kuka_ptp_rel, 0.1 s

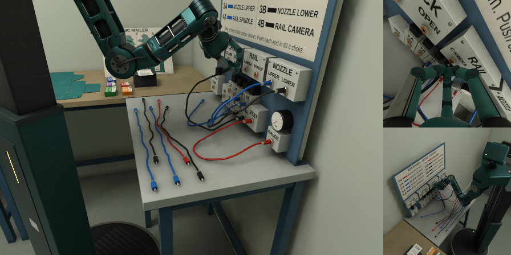R joints 56 15 113 49 -104 58, 444 -325 236, 61 -43 -67, -39 -90 22, 0, tips 0 -11 151, 1 1 146, -10 6 152. Torso joints 808. Base. Camera -360 -697 444, 73 50 -46, 57 -82 2

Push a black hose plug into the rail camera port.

PTP_REL {A1 -0.08, A2 1.50, A3 -1.59, A4 0.06, A5 -1.24, A6 0.70}
